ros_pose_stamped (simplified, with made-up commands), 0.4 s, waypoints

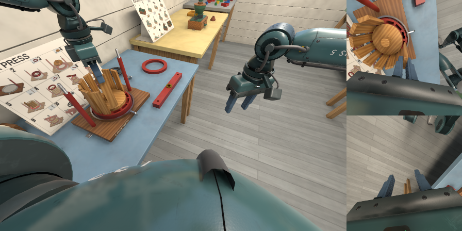R 447 -119 899, 0 0 -100, -49 87 0, 54. L 413 364 957, -1 0 -100, -65 -76 0, 9. Base. Head 14 51. Camera 103 19 1220, 61 16 -77, 25 -97 0
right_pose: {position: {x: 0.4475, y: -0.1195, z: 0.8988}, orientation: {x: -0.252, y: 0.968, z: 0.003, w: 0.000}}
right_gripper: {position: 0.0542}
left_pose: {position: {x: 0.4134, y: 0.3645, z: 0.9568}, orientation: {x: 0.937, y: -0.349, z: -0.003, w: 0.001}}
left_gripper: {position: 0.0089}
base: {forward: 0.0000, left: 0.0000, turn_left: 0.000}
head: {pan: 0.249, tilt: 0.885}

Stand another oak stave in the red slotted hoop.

right_pose: {position: {x: 0.4474, y: -0.1196, z: 0.8988}, orientation: {x: -0.252, y: 0.968, z: 0.003, w: 0.000}}
left_pose: {position: {x: 0.4131, y: 0.3652, z: 0.9276}, orientation: {x: 0.937, y: -0.349, z: -0.002, w: 0.001}}
left_gripper: {position: 0.0000}
base: {forward: -0.0001, left: 0.0000, turn_left: 0.000}
head: {pan: 0.247, tilt: 0.885}
